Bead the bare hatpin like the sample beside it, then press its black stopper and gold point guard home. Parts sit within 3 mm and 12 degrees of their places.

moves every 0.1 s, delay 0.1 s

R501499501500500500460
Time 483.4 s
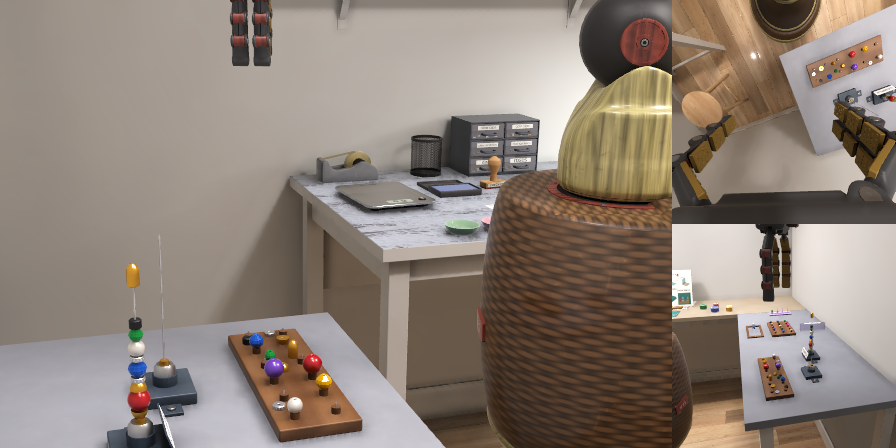C515 R477525551500600500496500400132e571410542

R503502495500499500460
R505507485500498500460
R508514471500496500500
R510521459500494500500
R512524451500493500460
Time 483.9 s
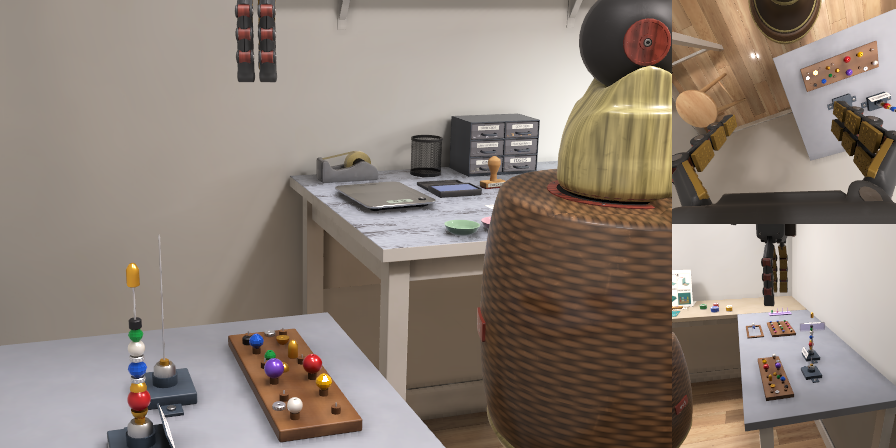C515 R479530542500600501501501400127e571410541

R513526448499493500500
R512526448499493500500
R513527449499493500500
R513527449498493500500
R513526449498492500500
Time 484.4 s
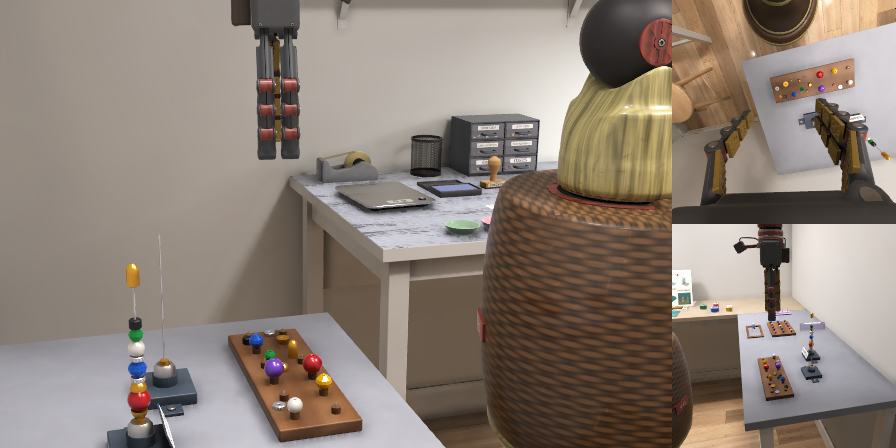C515 R485545514500600502514502401090e567412534

R513526449498492501500
R512525450498493501500
R511522456499494500500
R509518463499495500500
R507514473498496500500
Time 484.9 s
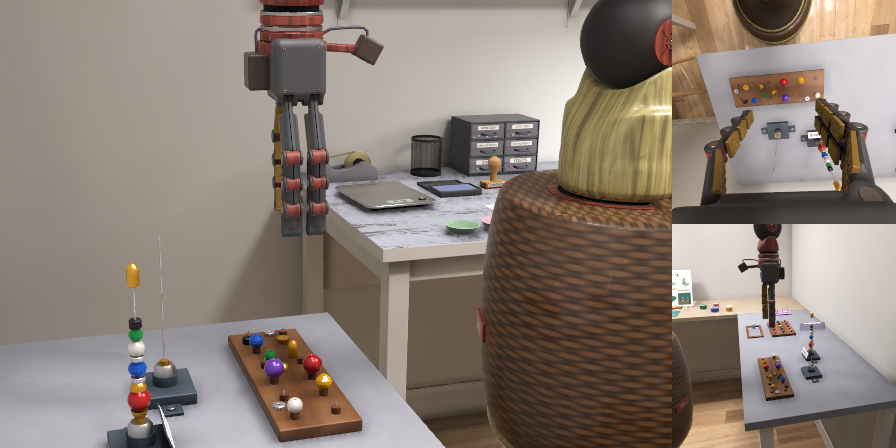C515 R491559487500600502526502403090e559417523

R505509482498497500500
R503503490
hold
R501499500
hold
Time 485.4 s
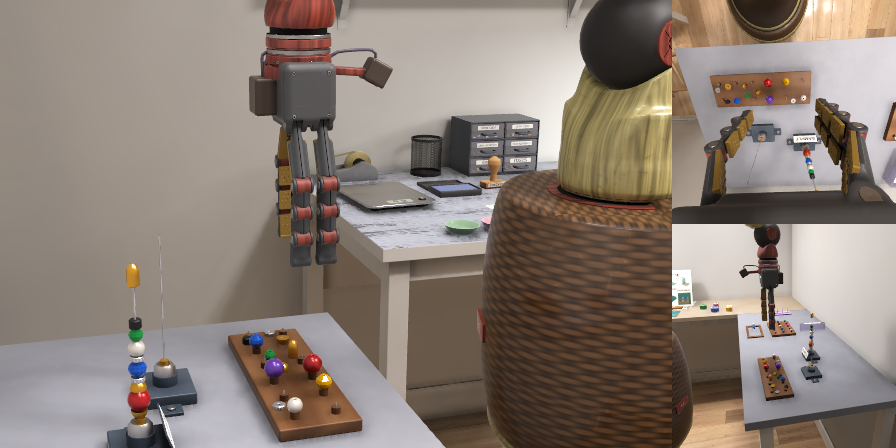C515 R493563480500600501530500404090e557419518

hold
hold
R501498501
R502497502
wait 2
R501498501
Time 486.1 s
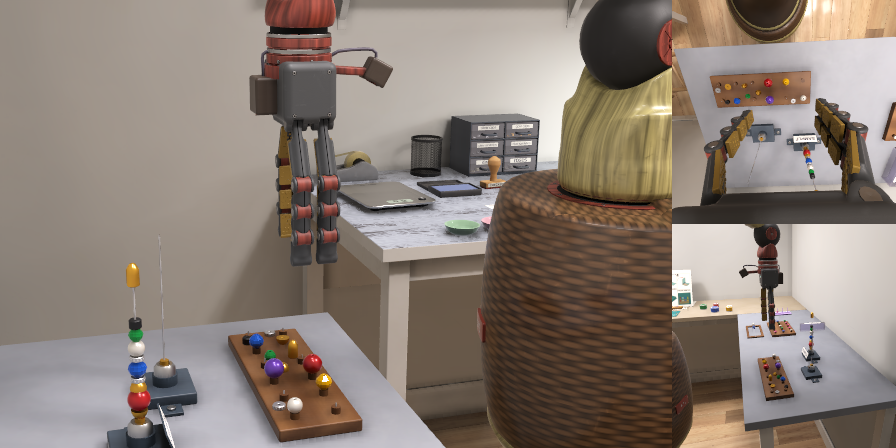C515 R493563480500600500529500404090e557419518

hold
R500499503500502500460
R499504509500508500460
R498512518500517500460
R497521529500529501500
R495527537500538501500
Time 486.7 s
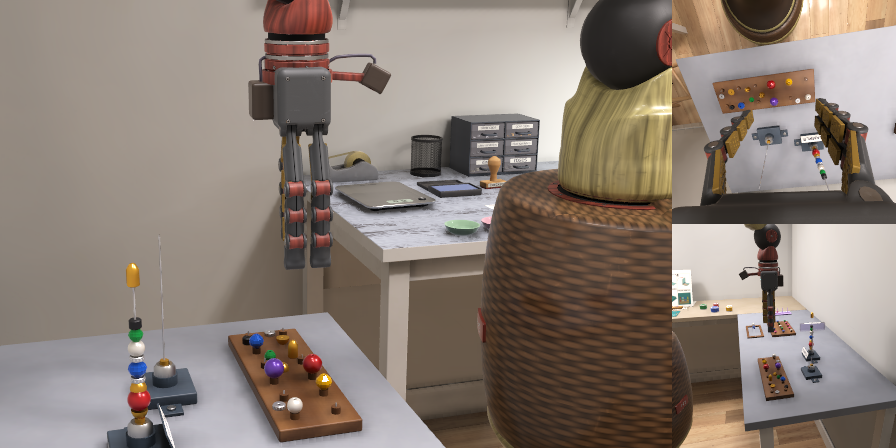C515 R492566484500600500517500401090e555420519

R495530542500542500460
R494530543500543500460
R495530542501542501460
R496528539501540501460
R496525532501533501500
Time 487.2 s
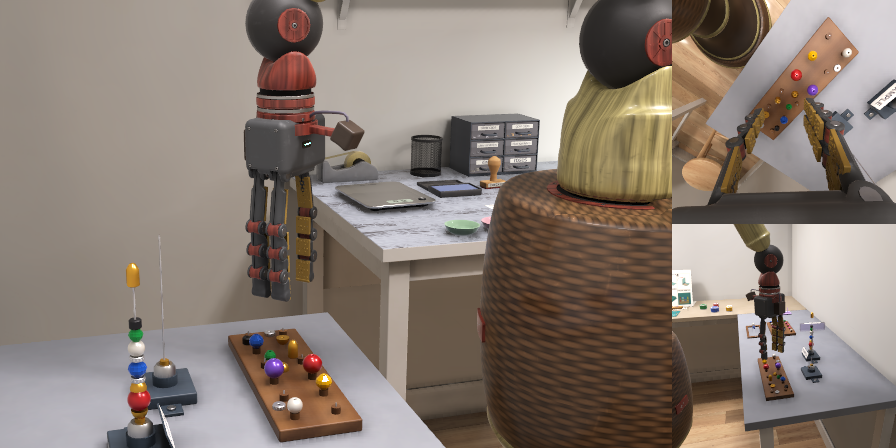C515 R489581503501600499450500413058e544426524

R497521525501525501500
R499516516501515501500
R500511508501507500500
R501505503500503500500
hold
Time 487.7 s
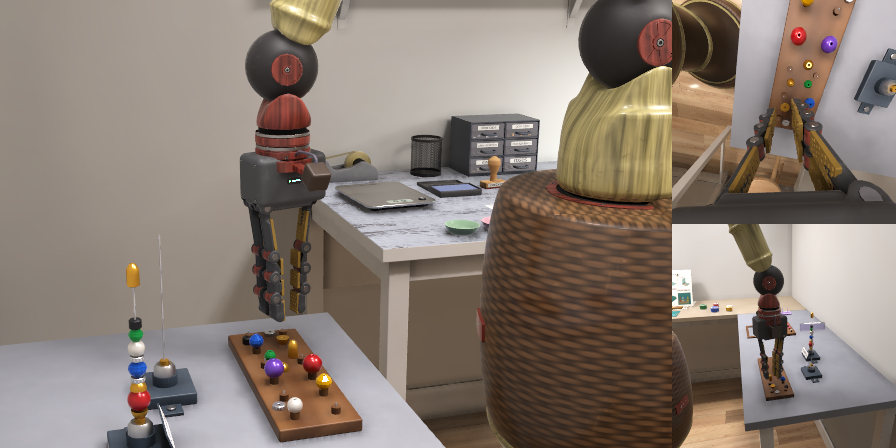C515 R487594516501600500416500446023e536432527

hold
R501500501
R500508501
R499516501500501500500
R499518501
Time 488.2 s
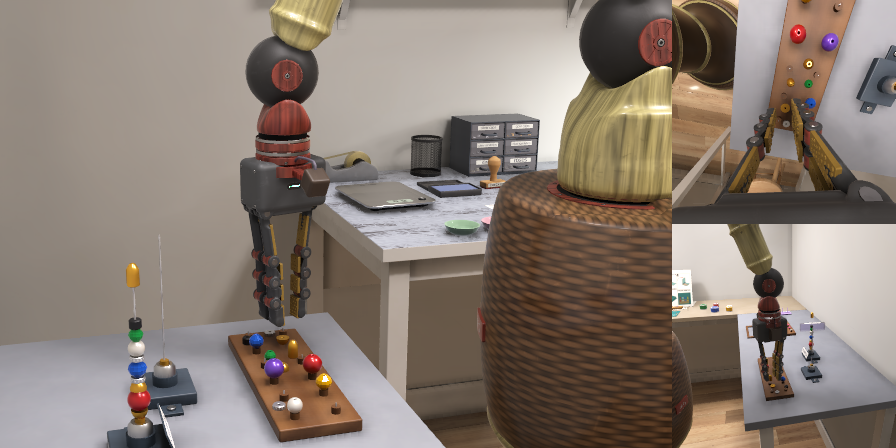C515 R487596517500600500415500447023e534433527

R500515501500501501500
R501509501
R502502501
R501499501
R501499501500500500500
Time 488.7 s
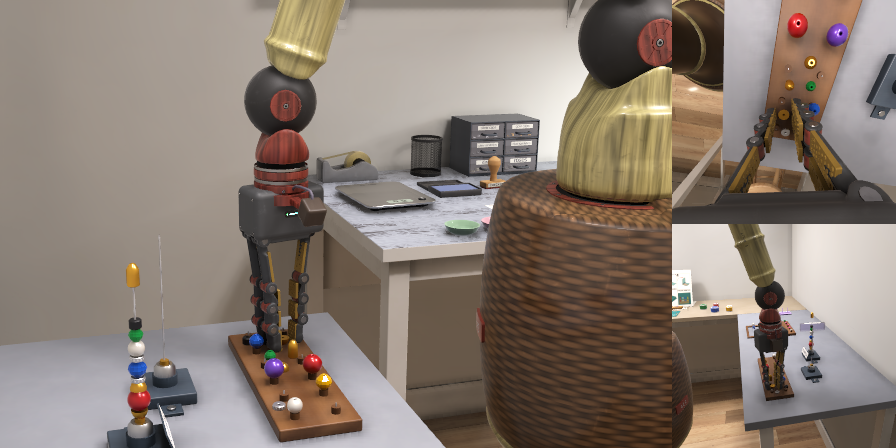C515 R486603517500600500414500448023e529438526

R500499501500500500486
hold
R501498501
hold
hold
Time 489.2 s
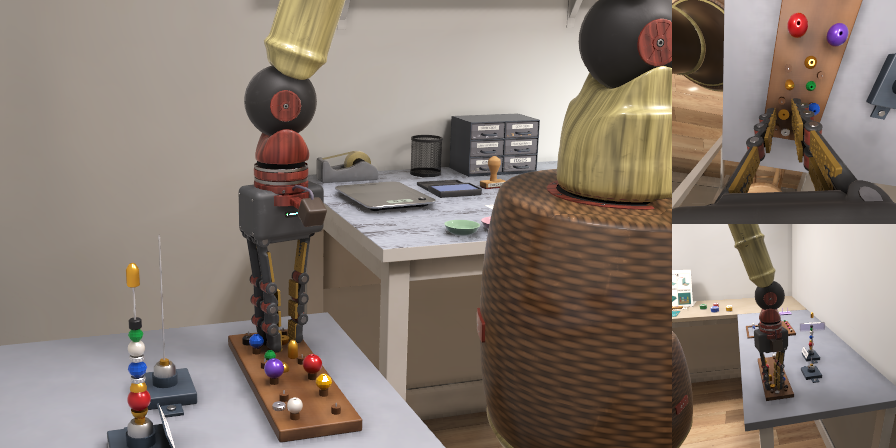C515 R486603517500600500414500448022e529438526

hold
hold
hold
R501499501500500500494
hold
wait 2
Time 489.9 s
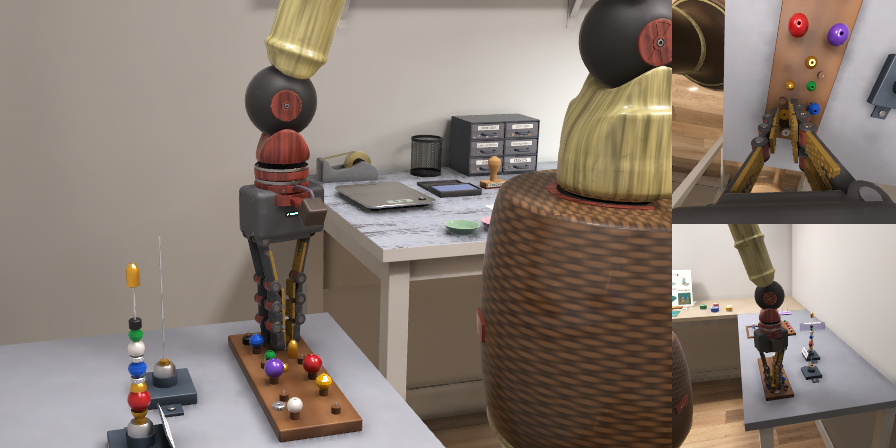C515 R486603517500600500414500448014e529438526

hold
hold
R501487501
R500473500500499500500
R493458494500494500500
R487450488500488499500
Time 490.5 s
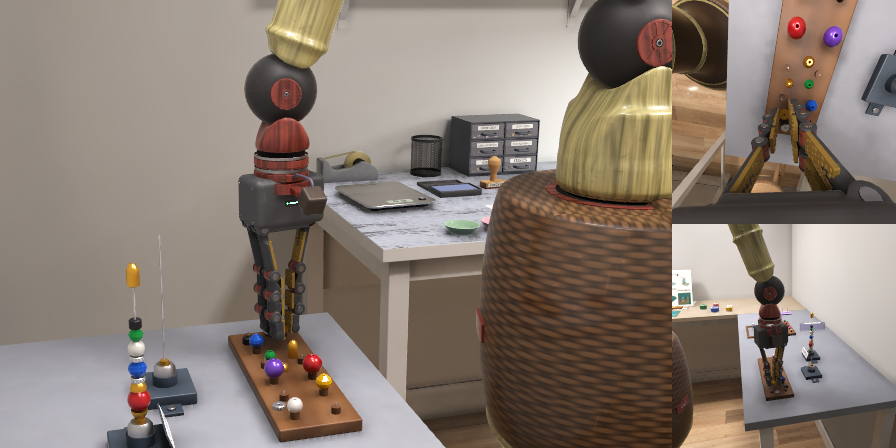C515 R486598517499600500415499448014e533435527

R479446482500482499500
R474447478500478500500
R472448476500476500500
R472449475500475499500
R470454474500475499500
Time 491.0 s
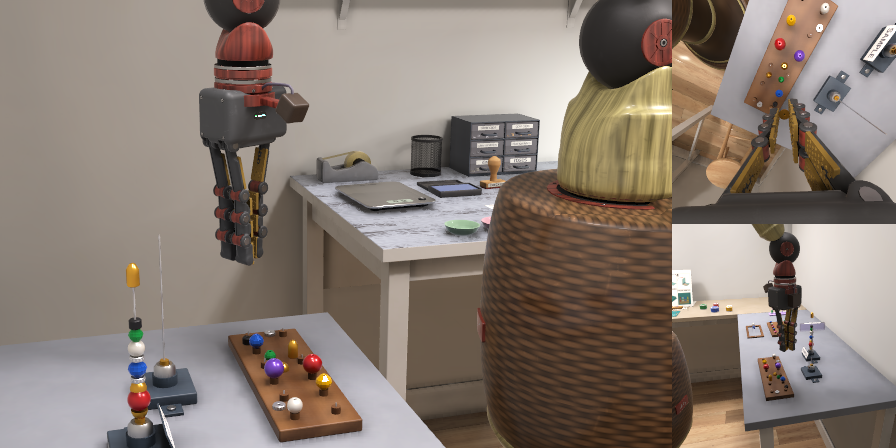C515 R475571506499600500437500422014e544424526

R467461472499475500500
R468476472499477500500
R471489475500480500500
R479499482500486500500
R487502488499491501500
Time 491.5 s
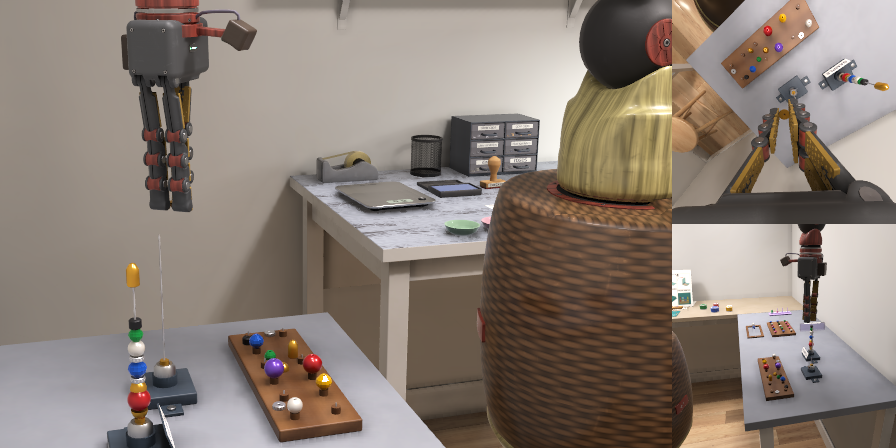C515 R458554492501600501476501403014e539425521

R495501495
hold
hold
hold
R502504500
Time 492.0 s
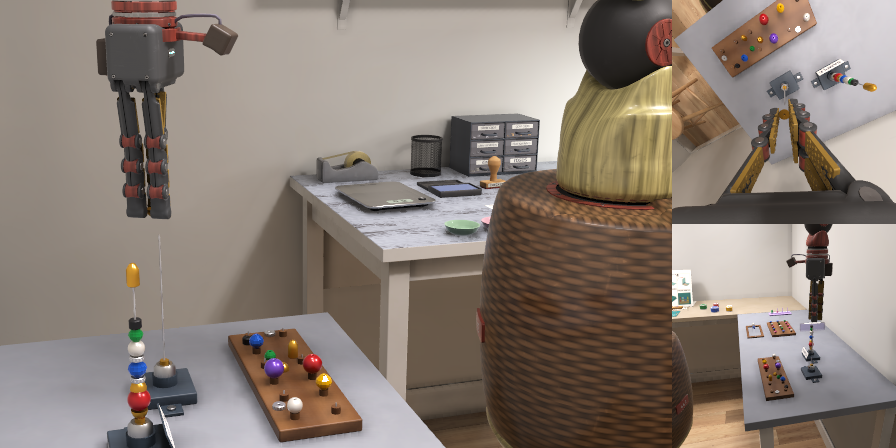C515 R454555488500600500483500401014e537427519

R504508500
R505509500
R503506500
R502505501
R501505501
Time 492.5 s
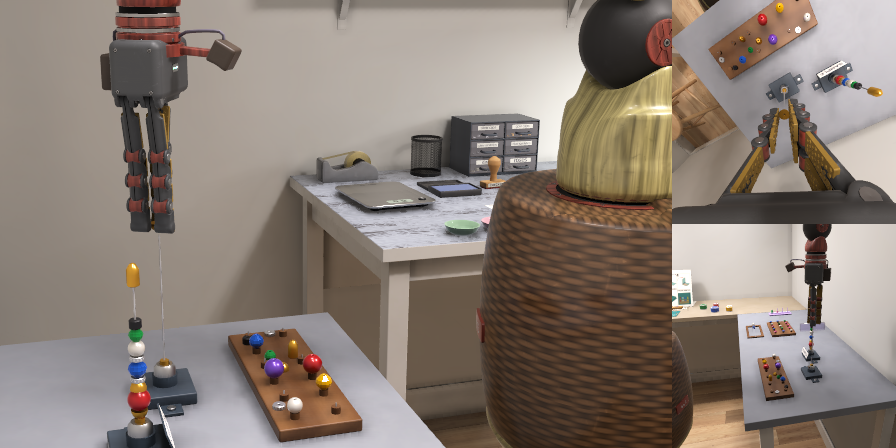C515 R455559488500600500483500401014e536428518

R501503501
hold
hold
R501508501
R501519501
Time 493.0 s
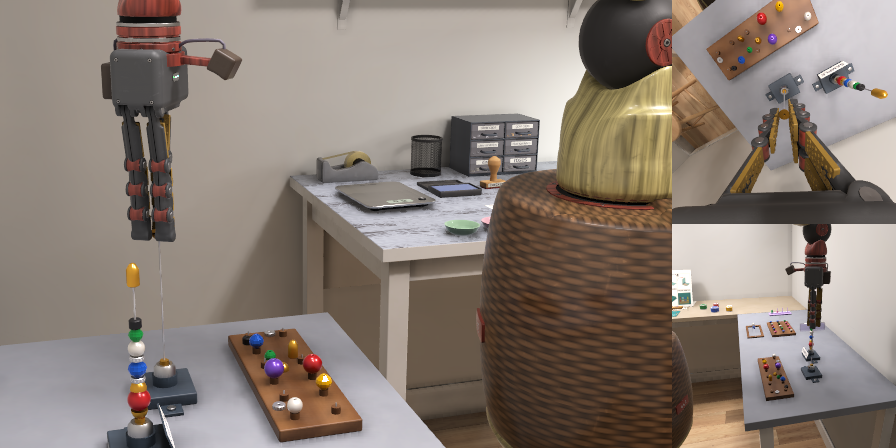C515 R455561488500600500483500401014e535429518

R501530501
R501535501
R501538502
R501537502
R501534501
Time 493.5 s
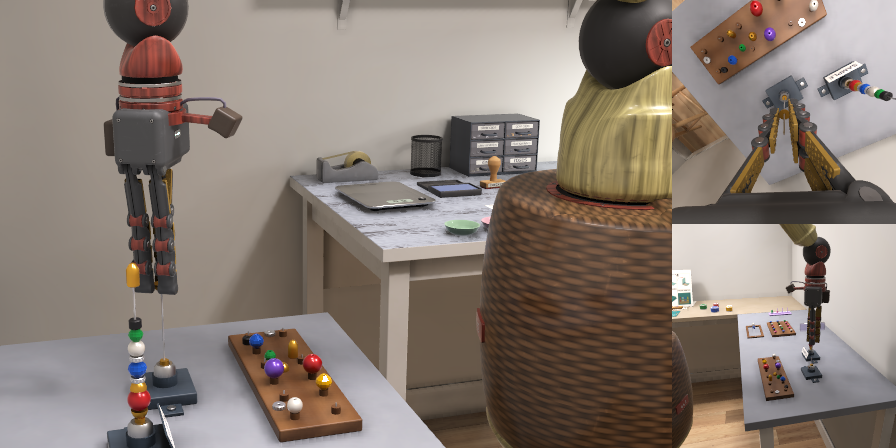C515 R455576488500600500483500401014e527437515

R501530501
R501522501
R501513501500500500516
R501505501
hold
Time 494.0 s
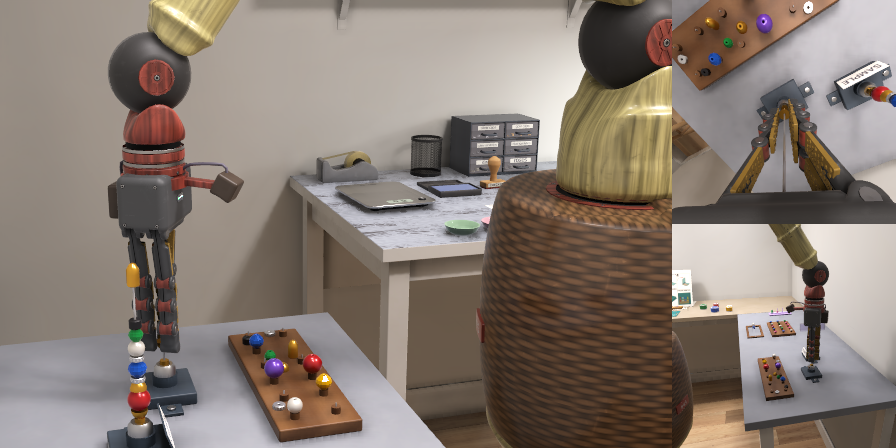C515 R455593488500600500483500401014e521445513

hold
hold
hold
hold
hold
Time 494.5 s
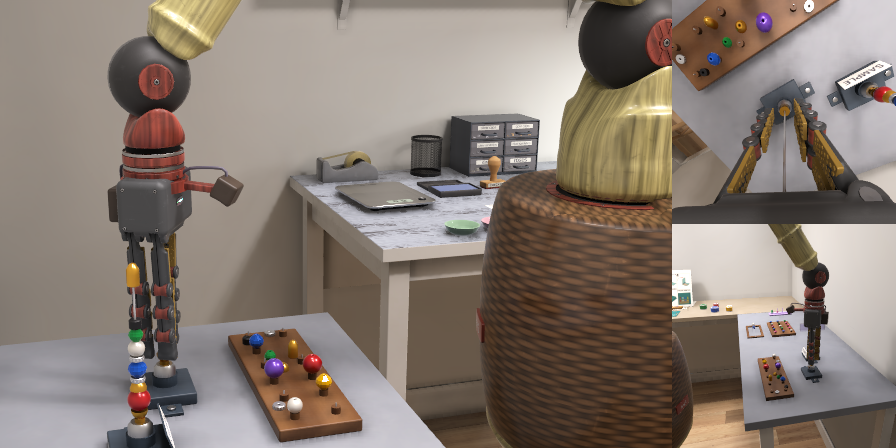C515 R455593488500600500483500401030e520445513

R513496499
R527492497
R543483498500499501500
R553478501500498500500
R559482507500497500500
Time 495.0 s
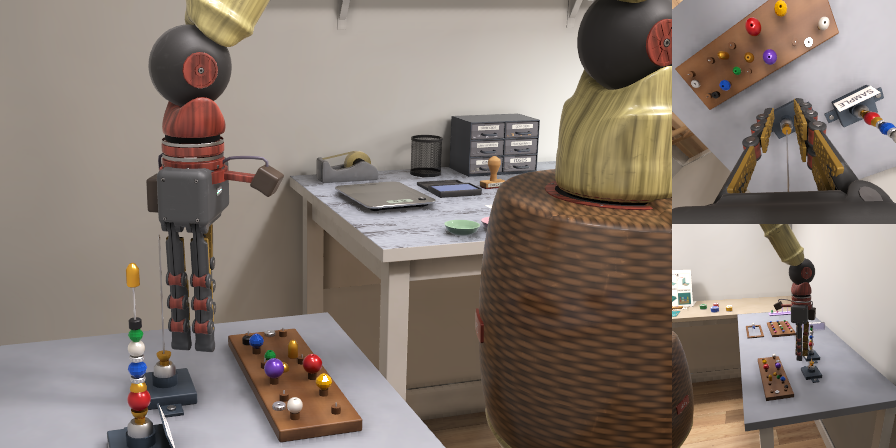C515 R468589487499600500484500401030e528439513

R558491511500496499500
R549506511500497499500
R537517508500498499500
R524519506
R512514503500499499500
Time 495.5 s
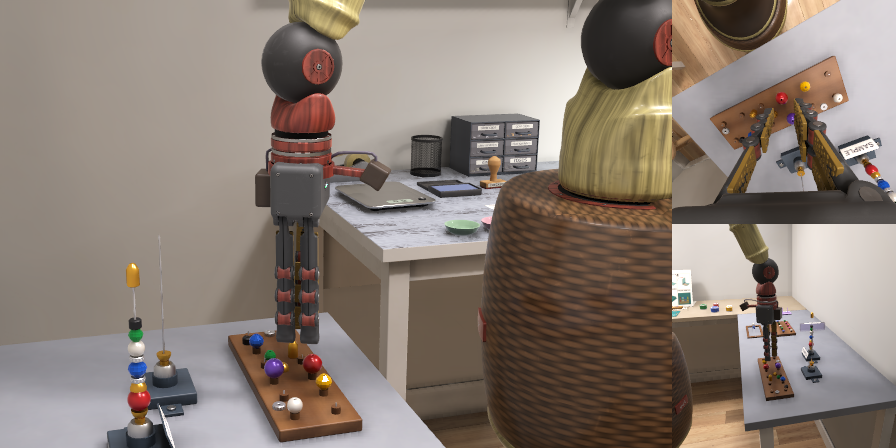C515 R494591491499600500489500401030e542431515

R505507502
hold
hold
hold
R502505501
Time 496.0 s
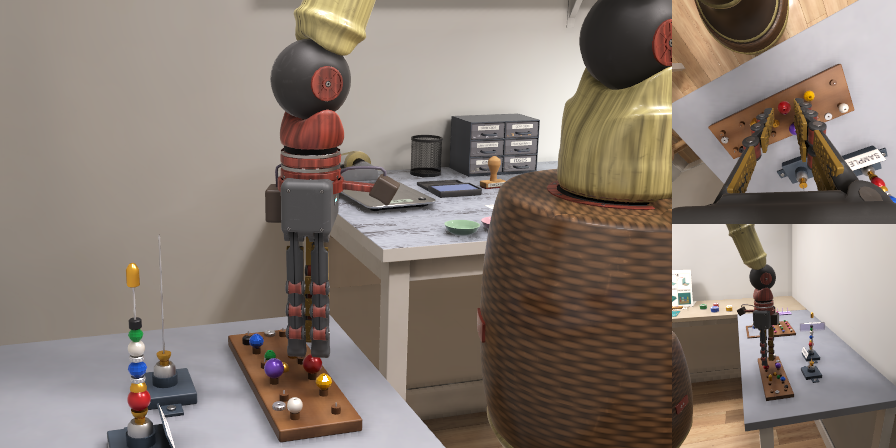C515 R496594492500600500490500401030e541432514

R502512501
R502514501
R502511501
R502505501
R501500501
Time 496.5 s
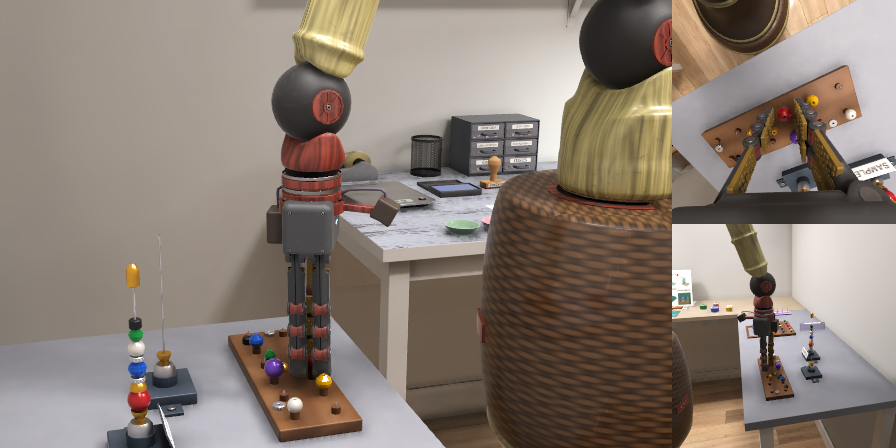C515 R496600492500600500490501401030e537436512

hold
R501498501500500500485
hold
hold
hold
hold
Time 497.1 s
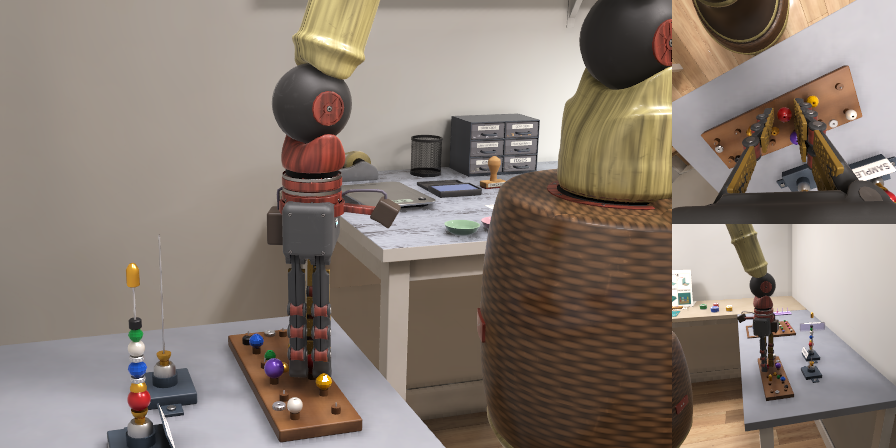C515 R496600492500600500490501401030e537436512

hold
hold
hold
hold
R501499501499500500493
R501499501499500500504
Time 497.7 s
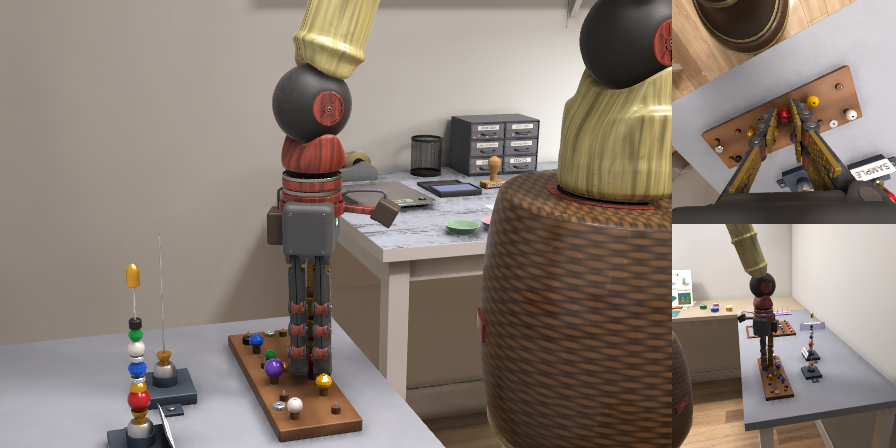C515 R496600492500600500490501401019e537436512

hold
hold
hold
hold
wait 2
R501487501
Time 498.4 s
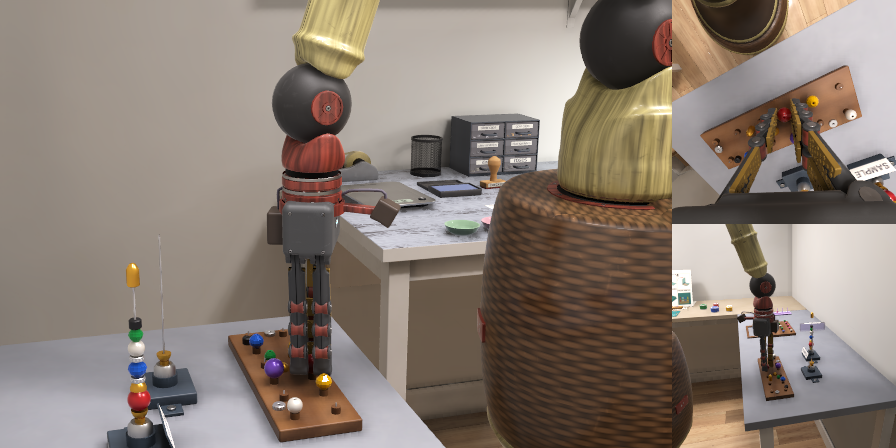C515 R496600492500600500490500401019e537436512

R499475501
R490462500
R480454499501501500500
R469450498501502500500
R464452497500502500500
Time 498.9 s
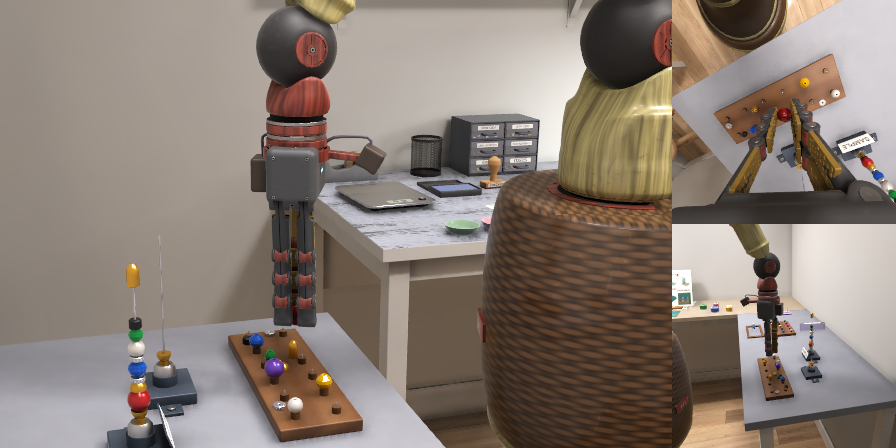C515 R490583491500600500489500401019e544429516

R462453497500502500500
R461454497500502500500
R460458497500502500500
R458464498
R460475498500501500500
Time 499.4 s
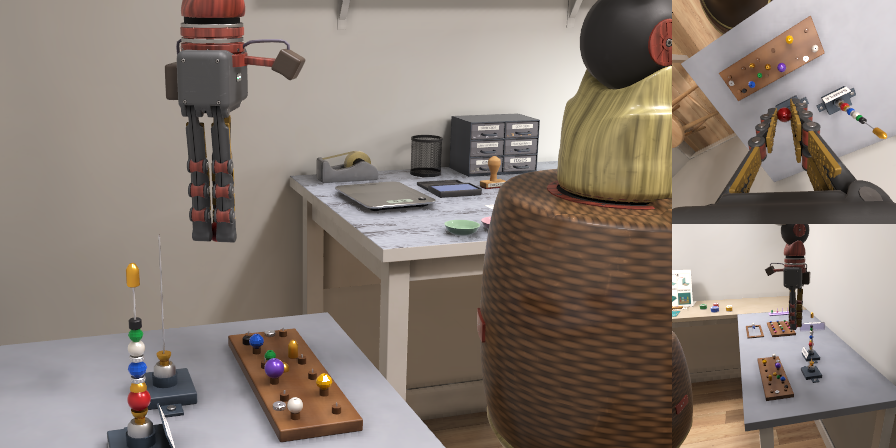C515 R469560489500600500485500401019e545424520

R465485498500502501500
R475493498
R484497499
R493498501
hold
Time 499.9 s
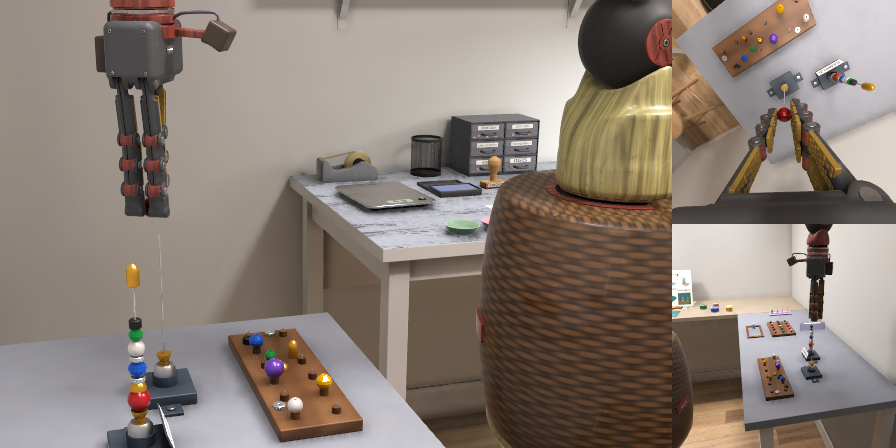C515 R453554488500600500484500401019e537427519

hold
hold
R505503500
R507508499
R506509500
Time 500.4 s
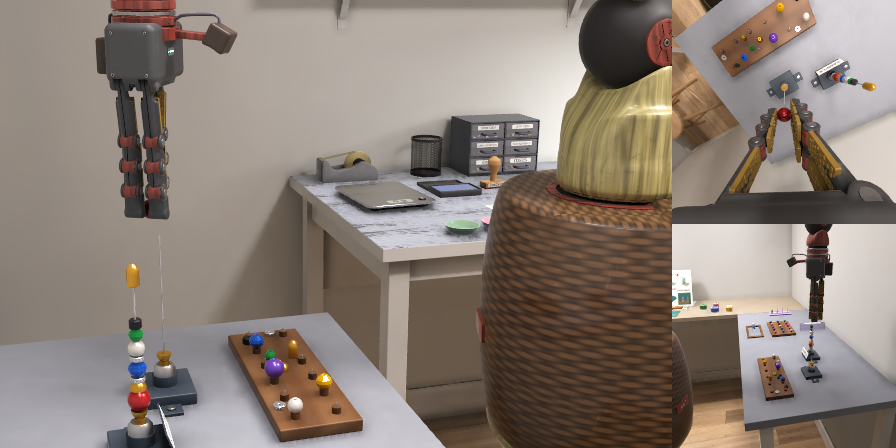C515 R454556488500600500484500401019e537427519

R504507501
R502506501
R502505501
R501503501
hold
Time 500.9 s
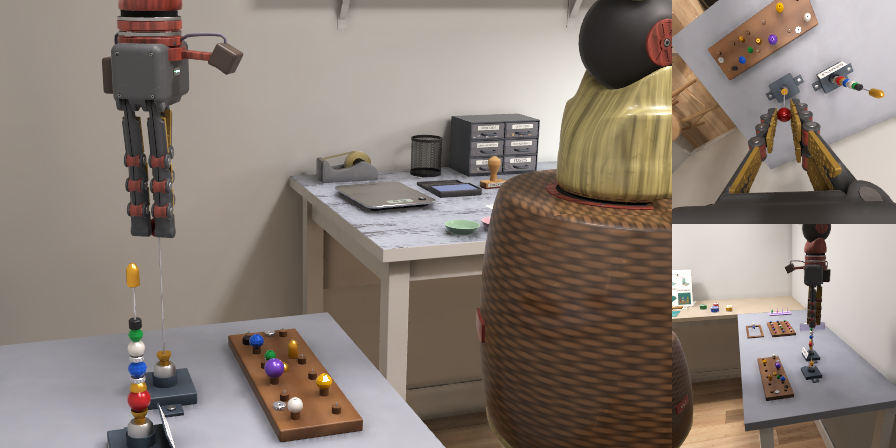C515 R455560488500600500484500401019e536428518

R501498501500500500500
hold
R501499501
R501508501
R501518501
R501529501
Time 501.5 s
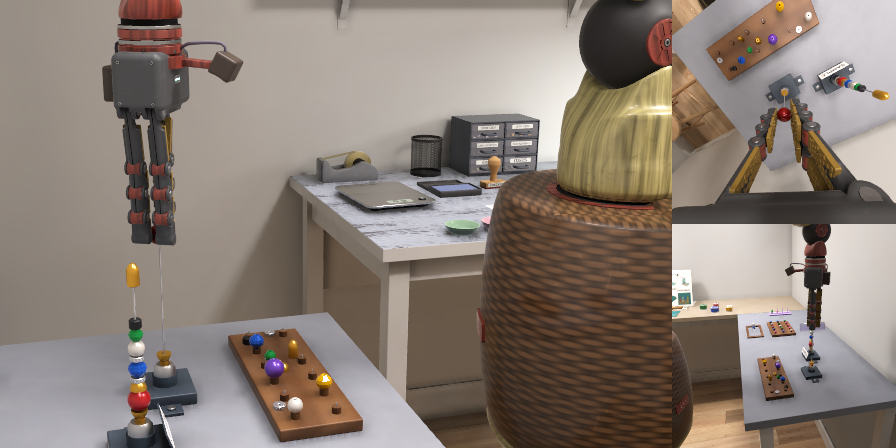C515 R455563488500600500484500401019e535429518

R501535501
R501539501
R501537501
R502534501
R502530501
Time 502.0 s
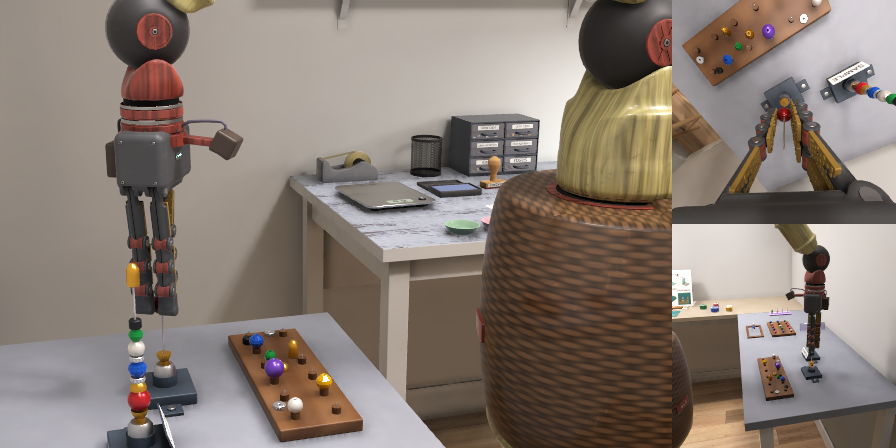C515 R455583488500600500484500401019e526438515

R501522501
R501514501500500500510
R501506501
hold
R501497501
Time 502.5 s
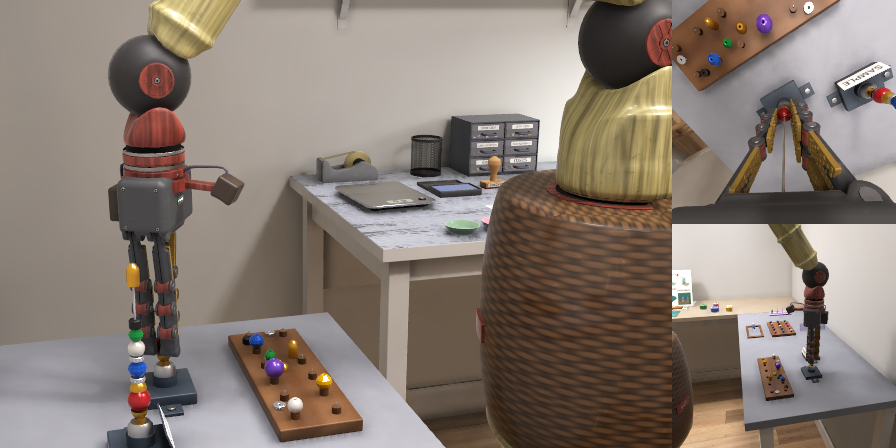C515 R455593488500600500484500401019e521445513

hold
hold
hold
hold
R511496499
R523493498500498500500
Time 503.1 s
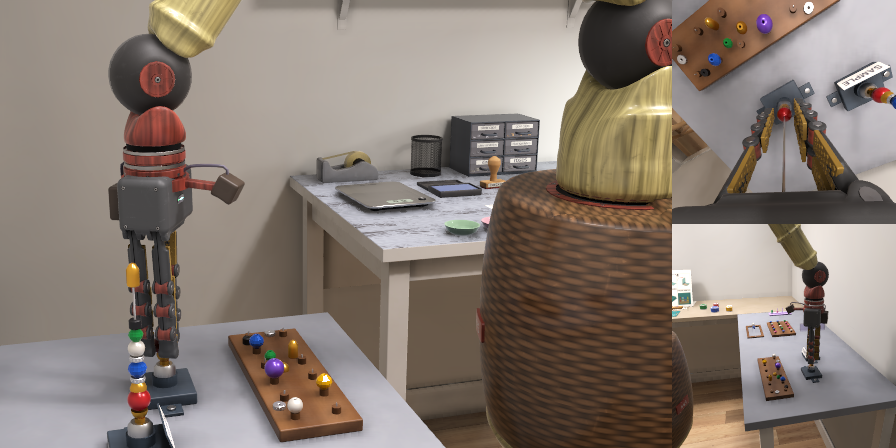C515 R456593488500600500483500401029e521445513

R533491498500488500500
R536492500499475500489
R531495504499464500500
R522497507500457500500
R516499508500454499500
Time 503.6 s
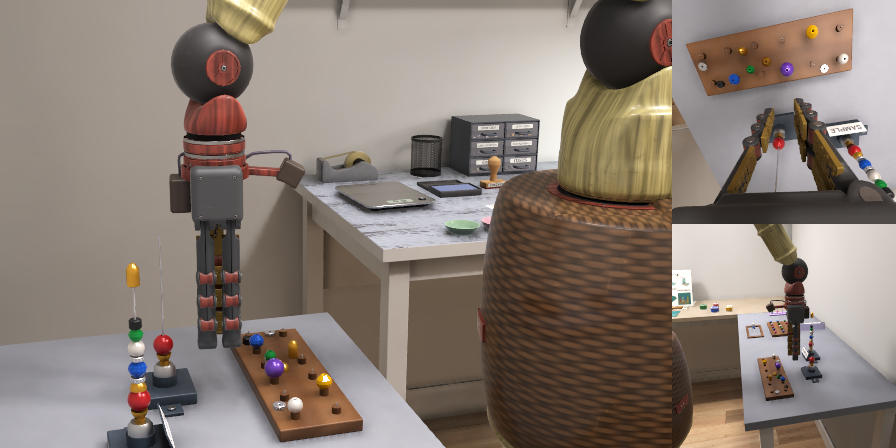C515 R472590488499600500525500403029e530437513

R515500508500454499500
R515500508500454500500
R516499508500454500500
R516499508500454500500
R516499508500454500500
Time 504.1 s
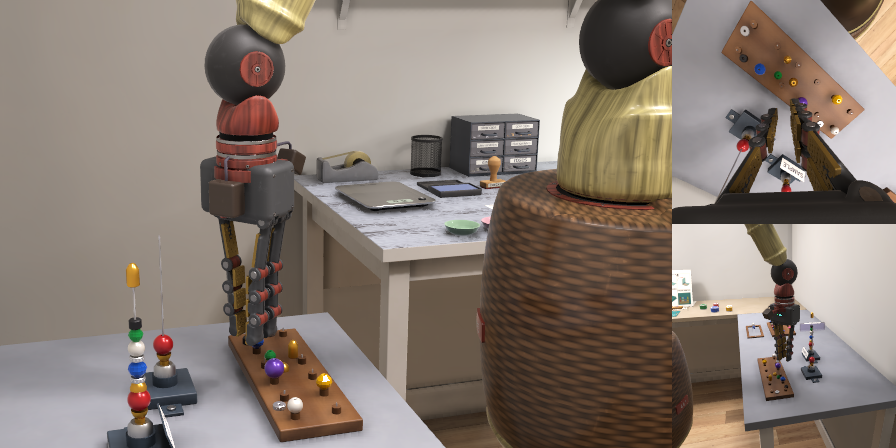C515 R479590492500600500590500457018e534435515

R515500508500455500500
R513501507500458500500
R512502507500464499500
R510503506500470499500
R507504504500479500500
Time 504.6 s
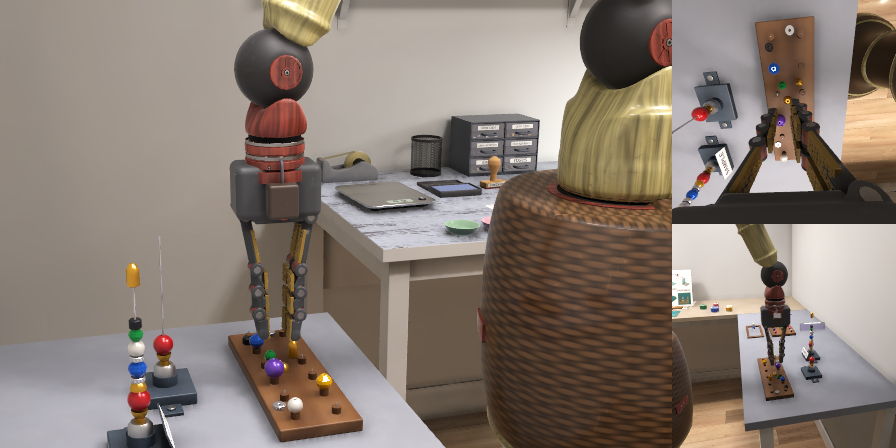C515 R486592495500600500595500531018e537433517

R505505502500487500500
R503503501500494500500
hold
hold
hold
R501507501500502500500
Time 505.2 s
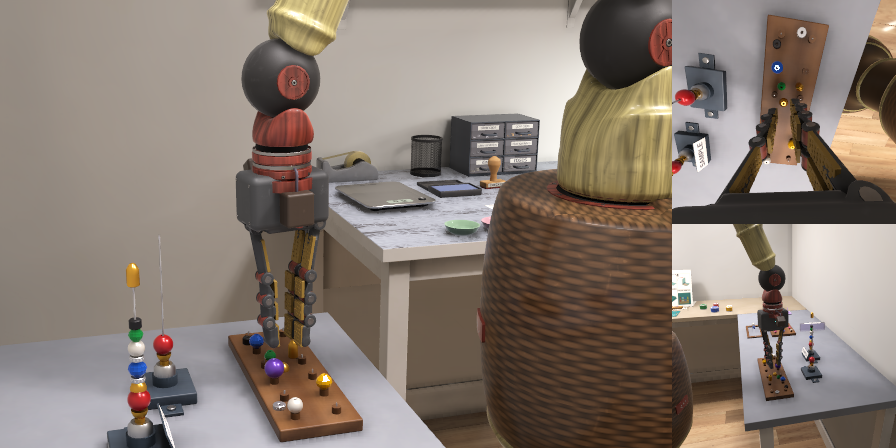C515 R488594496500600500588500547018e537434516

R501516500500504500500
R501519500
R501516500
R501509501
R501502501
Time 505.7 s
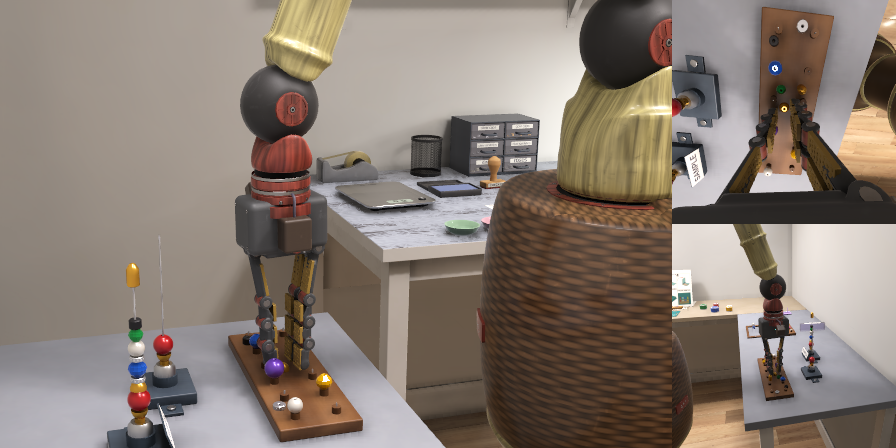C515 R488602495501600500590499543018e532439514

R501499501
hold
hold
R501500501
R501501501500500501496
hold
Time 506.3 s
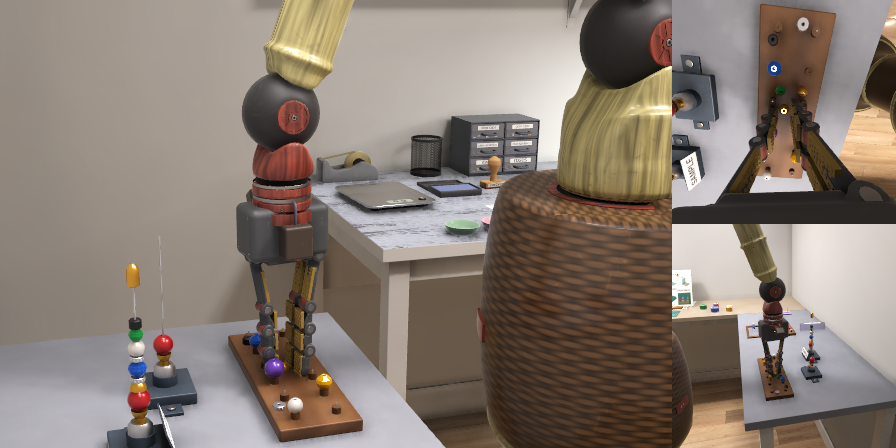C515 R488603496500600500590500543018e531440514

Re491502498
hold
hold
hold
hold
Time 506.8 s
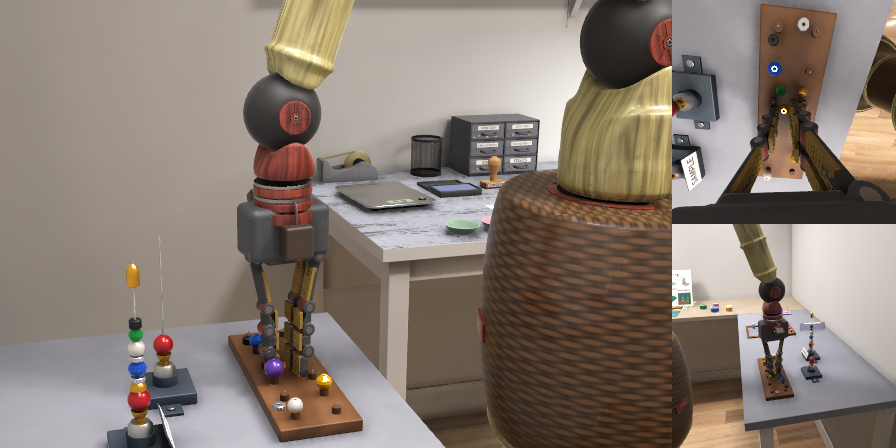C515 R488603496500600500590500543016e531440514

hold
R501499501
R501498501
R501497501
R502494501
R502486501
R501479501
R500477501
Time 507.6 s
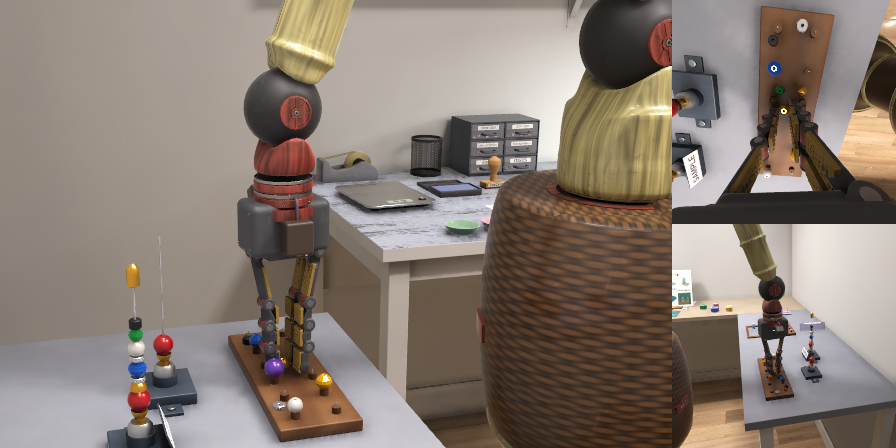C515 R488602496500600500590500543016e532438514

R501482501
R501490501
R501496501
hold
hold
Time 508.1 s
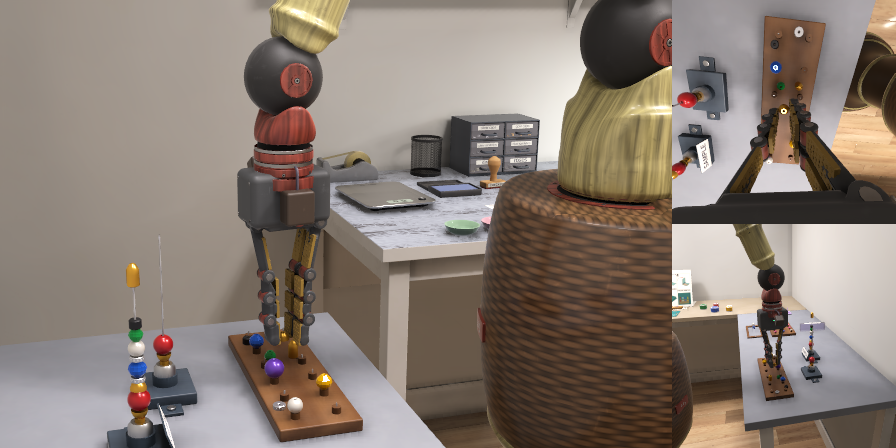C515 R488594496500600500590500543016e537433516

R498489500500507500500
R493478499500517500500
R486468498500529500500
R482463497500539500500
R479460496500545500500
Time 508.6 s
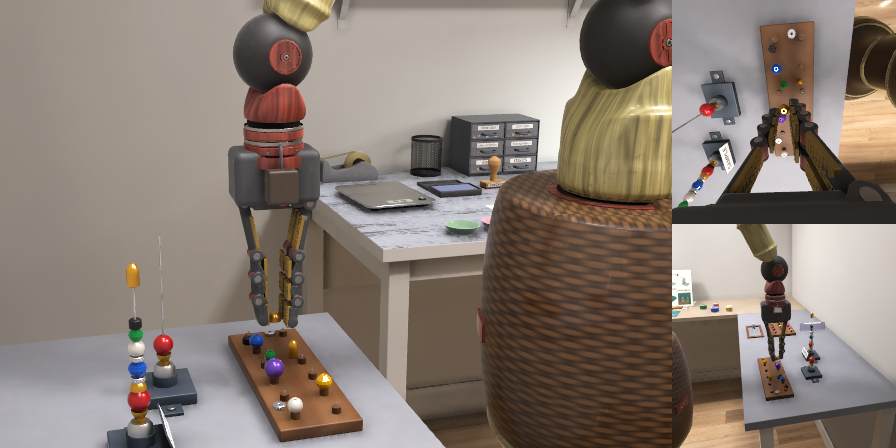C515 R484586495500600500598500520016e540430518

R478459496500547500500
R477459496500548500500
R477460496500548500500
R476465496500547500500
R475470496500547500500
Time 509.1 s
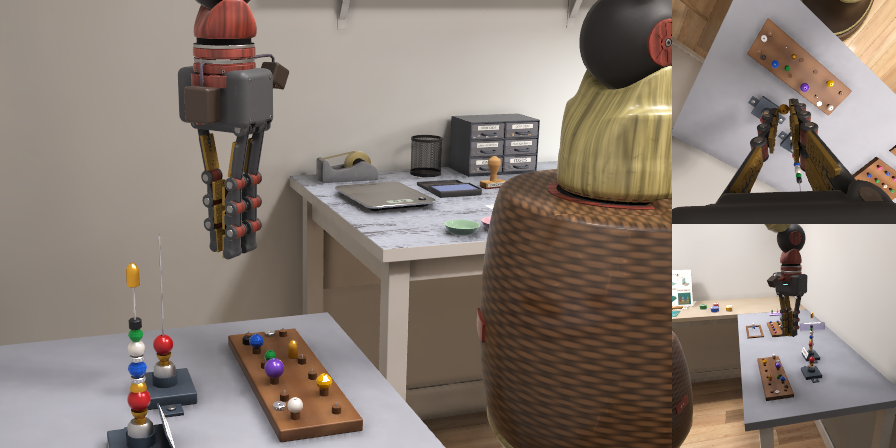C515 R472565492500600500578500438016e544424521

R473478495500546500500
R472485495500544500500
R474493496500539501500
R478498497500531501500
R485501498500522501500
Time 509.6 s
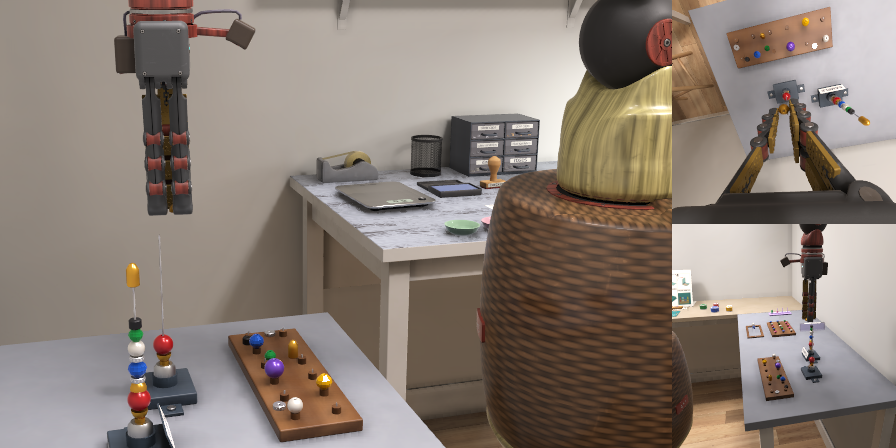C515 R457555489500600500508500400016e539426520

R490501499500515500500
R496500500500507500500
R499499500500502501500
hold
hold
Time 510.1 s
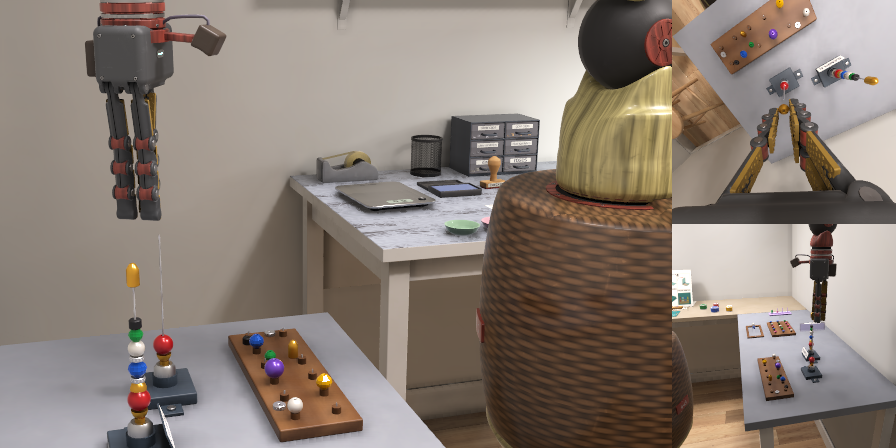C515 R452556488500600500483500401016e535428519

R505503501
R508507500
R507508500
R504506500
R502506501
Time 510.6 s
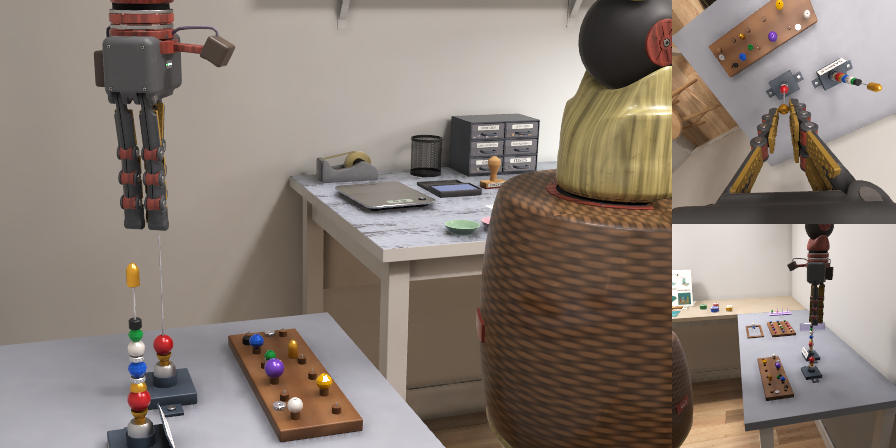C515 R454559488500600500483500401016e535429518

R501505501
hold
R501500501
hold
hold
